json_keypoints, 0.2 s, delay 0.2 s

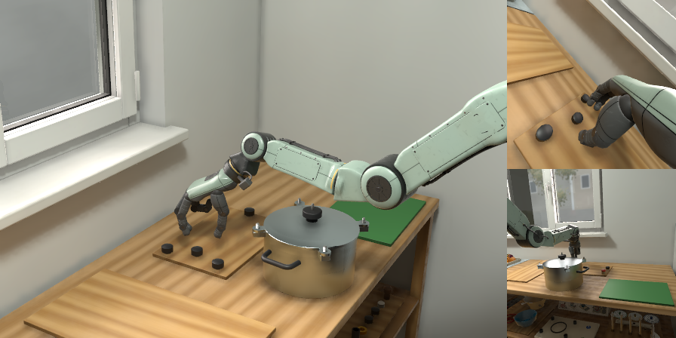R 791 203 858, 4 3 -100, 80 60 5, 58, tips 19 18 149, 31 94 150, 8 95 150, -13 49 80. Base. Camera -448 1210 1662, 67 -64 -37, -68 -73 2
{"arm": {"points": [786.5, 199.5, 978.1, 760.4, 179.6, 856.2, 822.6, 226.6, 860.2], "thumb": [19.2, 17.6, 148.6], "index": [30.7, 94.4, 150.0], "middle": [8.4, 95.2, 149.7], "ring": [-13.3, 48.8, 79.7]}, "base": [0.0, 0.0, 0.000]}

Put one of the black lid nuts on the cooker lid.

{"arm": {"points": [786.5, 215.0, 940.6, 764.6, 198.3, 819.0, 818.5, 239.0, 822.5], "thumb": [19.2, 22.6, 148.6], "index": [30.7, 89.4, 150.0], "middle": [8.4, 90.1, 149.7], "ring": [-13.3, 48.8, 79.8]}, "base": [0.2, 0.0, 0.000]}
